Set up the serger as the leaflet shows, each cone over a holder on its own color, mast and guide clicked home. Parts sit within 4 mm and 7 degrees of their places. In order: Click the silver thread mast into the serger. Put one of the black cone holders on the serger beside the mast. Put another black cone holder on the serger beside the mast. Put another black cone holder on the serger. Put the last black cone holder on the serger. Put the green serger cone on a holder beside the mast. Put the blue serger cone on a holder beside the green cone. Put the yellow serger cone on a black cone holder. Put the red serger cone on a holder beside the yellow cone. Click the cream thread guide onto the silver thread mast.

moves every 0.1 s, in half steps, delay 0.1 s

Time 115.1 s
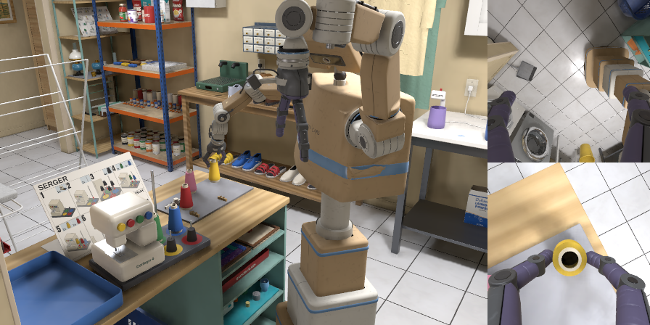C522 R463698755483591539592500540036t500475647i500527647e516598718 L524569461500600500477500597126t500575646i500426647e573521496

Rt500531485i500455475
Rt500532485i500454475
Ri500454474
Rt500531485
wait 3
R502494496
hold
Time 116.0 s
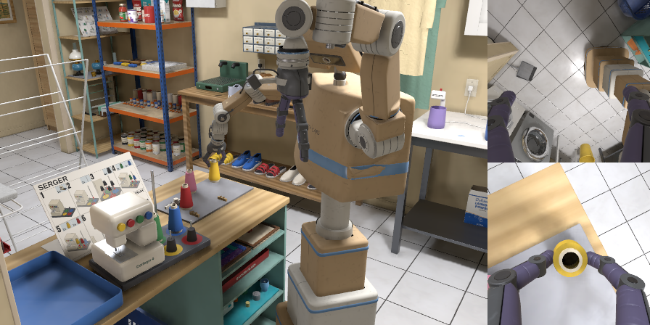C522 R463698755483591539592500540033t500477645i500526647e516598718 L524569461500600500477500597126t500575646i500426647e573521496

R502494496
hold
hold
hold
R501480490500498500500
R500462476500494500500
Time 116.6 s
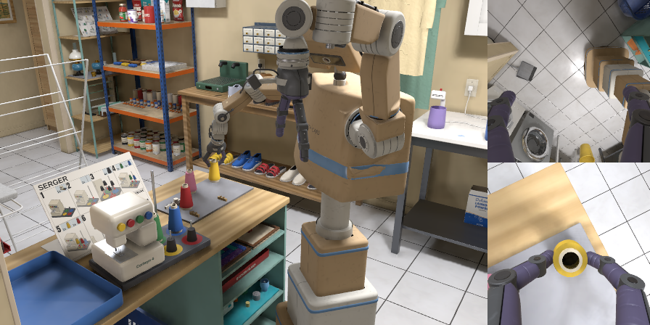C522 R463698754483591539592500540033t500477645i500526647e517598718 L524569461500600500477500597126t500575646i500426647e573521496

R499454450500488500500
R495450427500482500500
R493452413500476500500
R492454403500474498500
R490458399500474498500
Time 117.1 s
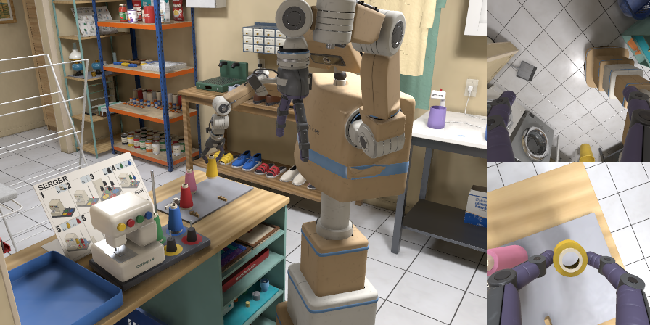C522 R462687739477590536585500552033t500477645i500526647e522593722 L524569461500600500477500597126t500575646i500426647e573521496

R490460395500472500500
R490464395498472500500
R490464397498474498500
R490466397500474498500e455484471
R490468397500474500500
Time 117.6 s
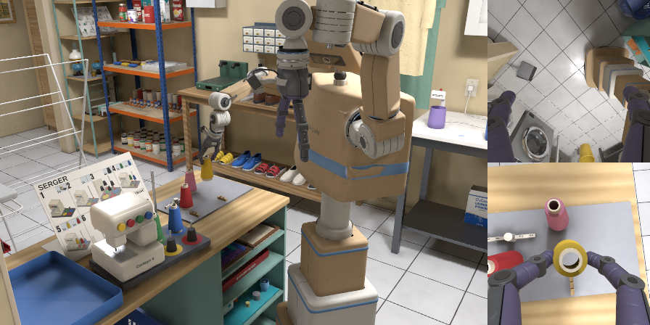C522 R458677711469591529569500572033t500477645i500526647e518590720 L524569461500600500477500597126t500575646i500426647e573521496

R490470395498476500500
R490472395498476500500e446482454
R490472395500474500500e443468444
R490472395500474498500e444462436
R490472395498476498500e448464433
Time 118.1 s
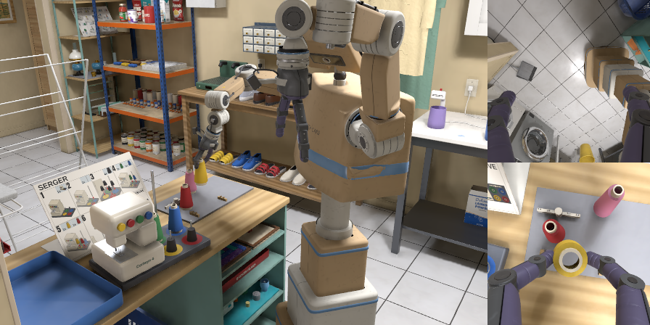C522 R454669682463590521550500587033t500477645i500526647e504584709 L524569460500600500477500597126t500575646i500426647e573521497

R490472395500476500500e453462427
R490472395500474500500e459464426
R492474395498474500500
R490478395498474500500
R486482394500474500500
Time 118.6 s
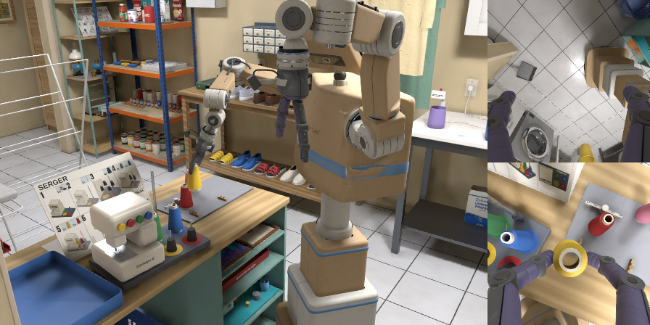C522 R451663653459591512528500596033t500477645i500526647e492575690 L524570460500600500477500597126t500575646i500426647e574521497

R482490396500474500500
R480496398498474500500
R478502399498474502500
R476510401498474502500
R472516401498476502500
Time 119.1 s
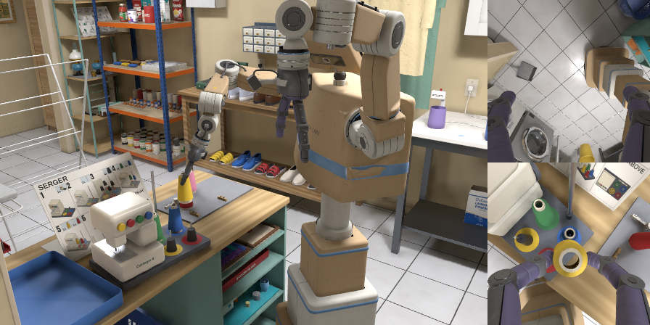C522 R445661623458591502503500600033t500477645i500526647e486575669 L524570460500600500477500597126t500575646i500426647e574521497

R471522405500476502500
R470524413500476500500
R473520427498480502500
R481516450498486502500
R489510471498492502500
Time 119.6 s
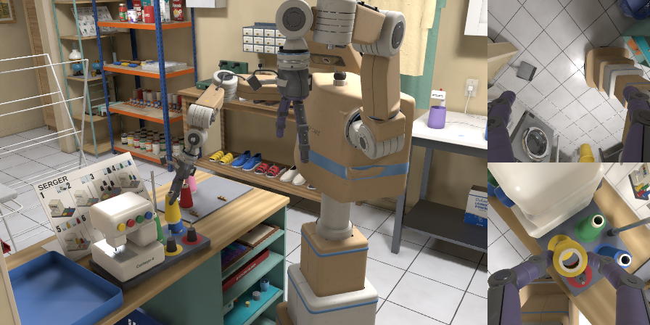C522 R436668598459591493481500598033t500477645i500526647e485582648 L524570460500600500477500597126t500575646i500426647e574521497

R497504490498496502500
R500498500
hold
hold
hold
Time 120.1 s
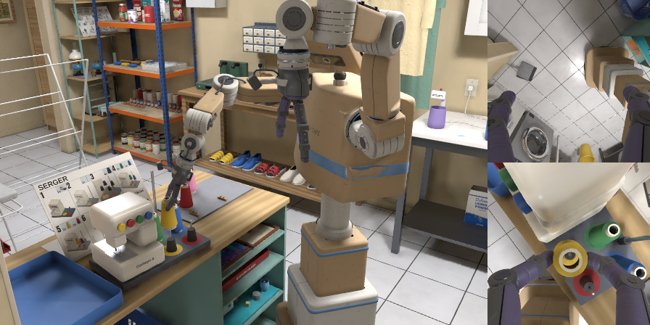C522 R435670593459591490478500597033t500477645i500526647e485583645 L524570460500600500477500597126t500575646i500426647e574521497

hold
R502498504
R501498508
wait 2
R504512504
R506530505
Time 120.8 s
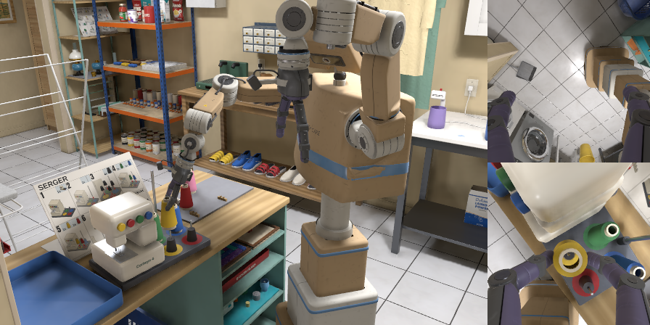C522 R434670594459591490478500597033t500477645i500526647e485584645 L524570460500600500477500597126t500575646i500426647e574521497

R504544504
R504552504
R504558502
R504560502
R504552504
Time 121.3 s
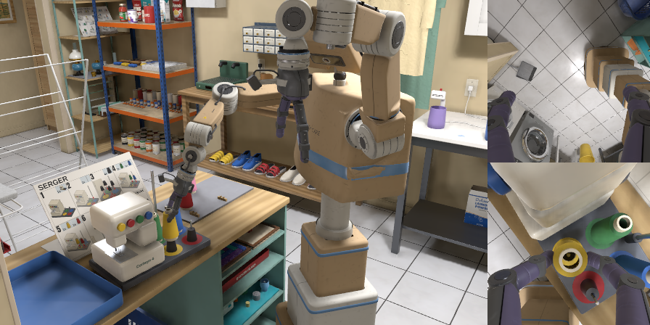C522 R435683594459591490478500597033t500477645i500526647e485592644 L524570460500600500477500597126t500575646i500426647e574521497

R502536502
R502524502
R504516504t500523491i500463483
R504506504t500508497i500486496
Rt500499500i500501500
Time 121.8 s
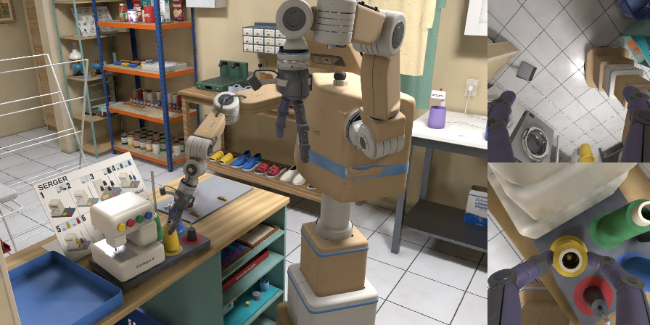C522 R435693594459591490478500597033t500476645i500526647e487599642 L524570460500600500477500597126t500575646i500426647e574521497

R502500504t500497500i500503500
Rt500496500i500505500
Rt500490500i500509500
Rt500491500
Rt500494500i500504500
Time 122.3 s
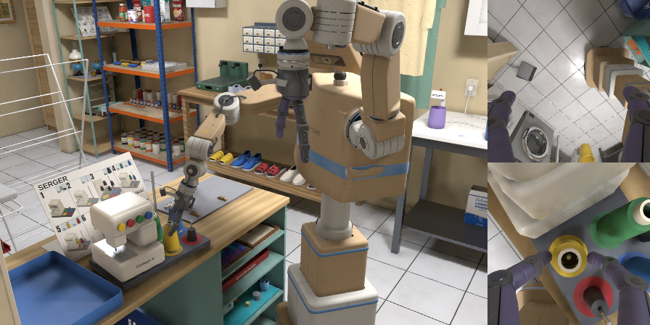C522 R435694594459591490478500597045t500470646i500531647e487600642 L524570460500600500477500597126t500575646i500426647e574521497

Rt500499500
hold
hold
R504478504
R505458511500502500500
R511444531500506500500
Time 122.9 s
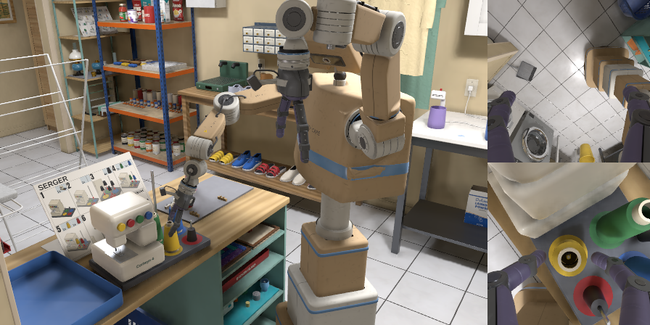C522 R435692594459590490478500597054t500465646i500535647e486598642 L524570460500600500477500597126t500575646i500426647e574521497

R513440556500508500500t500499500i500501500
R512450578500510498500
R510466599500514498500
R507482607500514498500
R505492607502510500500
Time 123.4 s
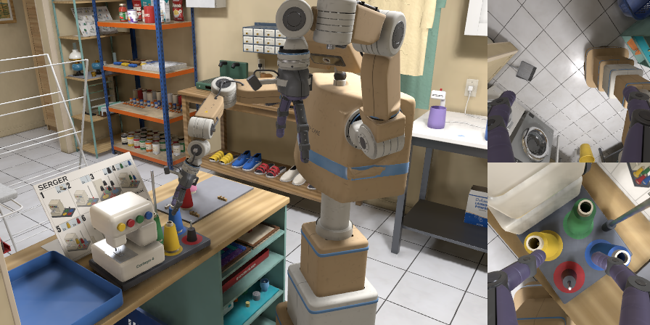C522 R438679611458591494486501599056t500464646i500536647e484588660 L524570460500600500477500597126t500575646i500426647e574521497

R503500609502510500500
R501502611500512500500
R501504611500514498500
R500506604500514498500
R499508608500514500500
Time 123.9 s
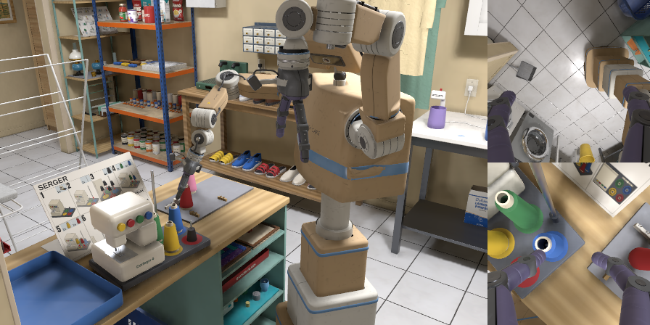C522 R438679640458591498497500600056t500464646i500536647e488586683 L524569460500600500477500597126t500575646i500426647e574521496

R501510607502512500500
R501514607502510500500
R502516605500508500500
R502514597500508502500
R502512585500506502500
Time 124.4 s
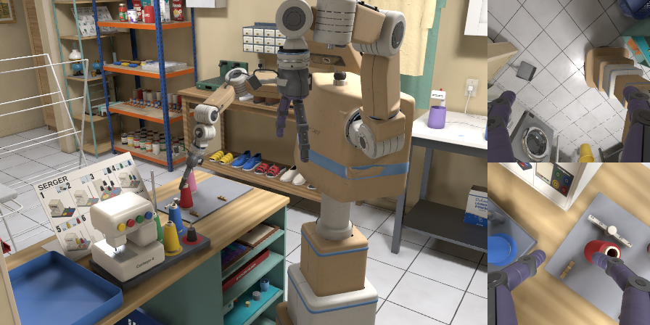C522 R438683670458591503508500600056t500464646i500536647e498589702 L524569460500600500477500597126t500575646i500426647e574521496

R502508560500504500500
R502506538500504500500
R500502516
hold
hold
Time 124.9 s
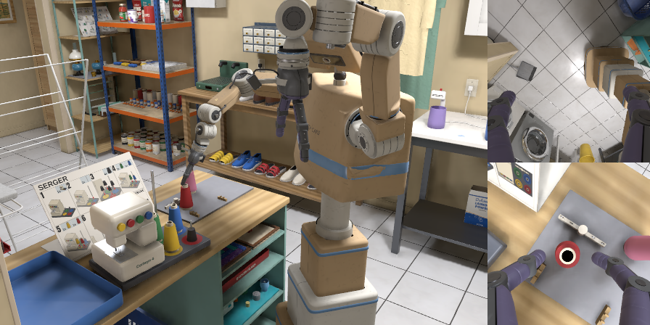C522 R438686685458591505512501599056t500464646i500536647e504590708 L524569460500600500477500597126t500575646i500426647e574521496

hold
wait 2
R502496498
R502496496
hold
hold
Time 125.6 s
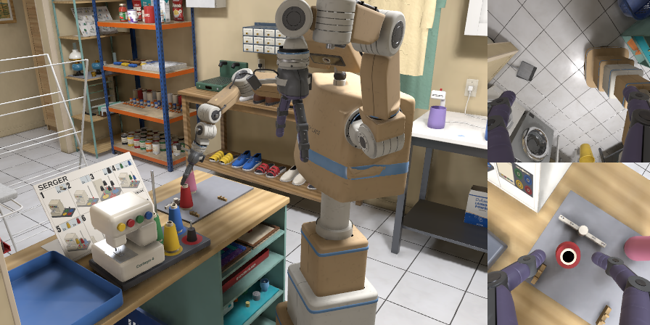C522 R438686684458591505512500599056t500464646i500536647e504590708 L524569460500600500477500597126t500575646i500426647e574521497

hold
R504510500
R504526500
R502538500502500500500
R502542500
R502534498
